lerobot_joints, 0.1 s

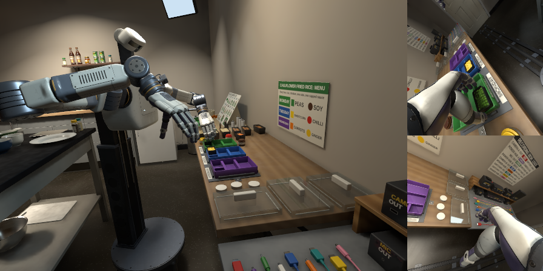R joints 63 97 -49 126 -104 71 -136, 440 -420 231, 0 0 -100, 98 -18 0, 96, tips 15 -12 123, 21 106 124, 4 106 125, -13 107 122, -28 104 102. L joints 55 59 -69 135 60 -59 1, 400 117 67, 15 6 -99, -35 94 1, 69, tips 15 -5 125, 21 -88 125, 4 -88 125, -12 -85 122, -28 -87 109. Torso joints 687. Base. Camera 667 -1004 400, -24 93 -27, 97 23 -7
{"right_j1.pos": 62.8, "right_j2.pos": 96.6, "right_j3.pos": -49.2, "right_j4.pos": 126.1, "right_j5.pos": -104.3, "right_j6.pos": 71.3, "right_j7.pos": -136.2, "right_grip.pos": 100, "right_thumb_x.pos": 15.0, "right_thumb_y.pos": -12.0, "right_thumb_z.pos": 123.1, "right_index_x.pos": 21.1, "right_index_y.pos": 105.6, "right_index_z.pos": 124.2, "right_middle_x.pos": 4.0, "right_middle_y.pos": 106.3, "right_middle_z.pos": 125.3, "right_ring_x.pos": -12.5, "right_ring_y.pos": 106.7, "right_ring_z.pos": 121.6, "right_little_x.pos": -28.1, "right_little_y.pos": 104.4, "right_little_z.pos": 102.2, "left_j1.pos": 54.6, "left_j2.pos": 58.7, "left_j3.pos": -69.5, "left_j4.pos": 134.8, "left_j5.pos": 59.7, "left_j6.pos": -58.6, "left_j7.pos": 1.5, "left_grip.pos": 72, "left_thumb_x.pos": 14.6, "left_thumb_y.pos": -4.6, "left_thumb_z.pos": 124.5, "left_index_x.pos": 21.1, "left_index_y.pos": -88.4, "left_index_z.pos": 125.4, "left_middle_x.pos": 3.6, "left_middle_y.pos": -88.2, "left_middle_z.pos": 125.4, "left_ring_x.pos": -12.3, "left_ring_y.pos": -85.0, "left_ring_z.pos": 122.1, "left_little_x.pos": -28.2, "left_little_y.pos": -86.9, "left_little_z.pos": 109.1, "t1.pos": 687.3, "forward.pos": 0.0, "left.pos": 0.0, "turn_left.pos": 0.0}

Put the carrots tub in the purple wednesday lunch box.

{"right_j1.pos": 62.8, "right_j2.pos": 96.6, "right_j3.pos": -49.2, "right_j4.pos": 126.1, "right_j5.pos": -104.3, "right_j6.pos": 71.4, "right_j7.pos": -136.2, "right_grip.pos": 100, "right_thumb_x.pos": 14.9, "right_thumb_y.pos": -12.0, "right_thumb_z.pos": 123.1, "right_index_x.pos": 21.1, "right_index_y.pos": 105.6, "right_index_z.pos": 124.3, "right_middle_x.pos": 3.9, "right_middle_y.pos": 106.3, "right_middle_z.pos": 125.3, "right_ring_x.pos": -12.6, "right_ring_y.pos": 106.7, "right_ring_z.pos": 121.6, "right_little_x.pos": -28.1, "right_little_y.pos": 104.3, "right_little_z.pos": 102.2, "left_j1.pos": 56.8, "left_j2.pos": 61.3, "left_j3.pos": -67.4, "left_j4.pos": 131.0, "left_j5.pos": 65.7, "left_j6.pos": -57.9, "left_j7.pos": -2.8, "left_grip.pos": 75, "left_thumb_x.pos": 14.6, "left_thumb_y.pos": -2.0, "left_thumb_z.pos": 124.4, "left_index_x.pos": 21.1, "left_index_y.pos": -90.6, "left_index_z.pos": 125.3, "left_middle_x.pos": 3.6, "left_middle_y.pos": -90.4, "left_middle_z.pos": 125.4, "left_ring_x.pos": -12.2, "left_ring_y.pos": -90.6, "left_ring_z.pos": 121.8, "left_little_x.pos": -27.2, "left_little_y.pos": -91.2, "left_little_z.pos": 108.4, "t1.pos": 687.3, "forward.pos": 0.0, "left.pos": 0.0, "turn_left.pos": 0.0}
